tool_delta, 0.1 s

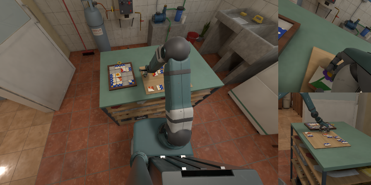R 58 711 631, -21 98 3, 12 -1 99, 28, tips 17 18 107, 16 78 108, 6 43 71. Base. Camera 723, 0 87 50, 100 0 0

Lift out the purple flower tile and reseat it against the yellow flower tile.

R500500498500500500485t499507499i501491498m500500499 B500500500
